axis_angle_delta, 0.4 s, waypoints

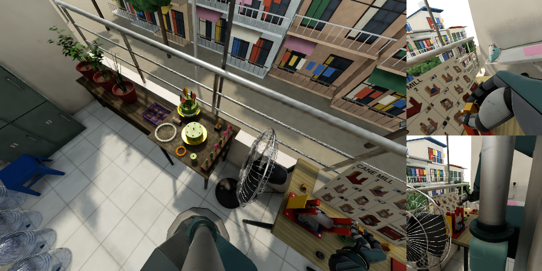R 451 532 231, -3 84 -55, 100 5 1, 19, tips 15 30 124, 21 64 126, 4 65 125. Base. Head 125 61. Camera -98 227 895, -28 40 -87, 82 57 0

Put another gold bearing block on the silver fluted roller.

position: 1.2 1.5 -0.9; rotation: -0.78 -0.25 0.57 0.2; gripper: 0.4; thumb: 0.1 1.0 -0.2; index: 0.0 -0.7 -0.2; middle: 0.0 -0.3 -0.1
base: 0.0 0.0 0.0
head: -0.1 0.0
